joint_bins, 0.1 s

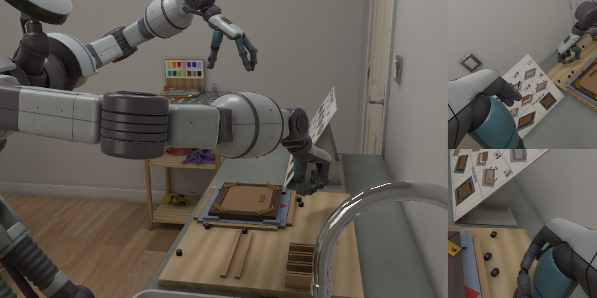R joints 118 21 -101 82 79 -42 19, 844 113 69, 2 3 -100, 67 74 3, 0, tips 24 43 133, 27 72 135, 9 54 80. L joints 83 95 -27 119 98 -75 14, 553 475 371, 0 0 -100, -97 25 0, 119, tips 21 14 152, 30 -130 154, 6 -130 154. Torso joints 418. Base. Camera 855 -1153 574, -19 94 -29, 98 19 -2

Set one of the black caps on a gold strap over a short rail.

130 125 125 135 122 128 140 0 128 128 128 128 128 128 128 129 128 128 128 128 128 128 128 128 255 128 128 128 128 128 128 128 128 128 128 128 128 128
